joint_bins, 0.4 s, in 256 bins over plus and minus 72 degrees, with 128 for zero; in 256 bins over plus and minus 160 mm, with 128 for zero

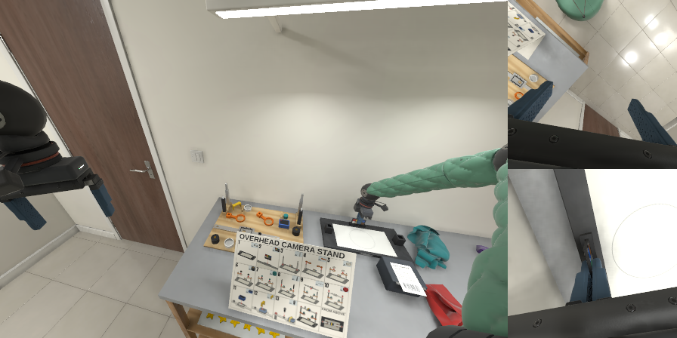R joints -64 112 15 81 114 -43 -64, 631 -801 55, -1 0 -100, -87 49 1, 3. L joints 107 65 -82 136 -68 100 -106, 499 252 538, 0 0 -100, 0 100 0, 110. Torso joints 863. Base. Camera 148 -29 797, 83 -25 -50, -29 -96 0

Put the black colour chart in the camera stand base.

128 128 128 128 128 128 128 42 128 128 128 128 128 128 128 255 128 128 128 128
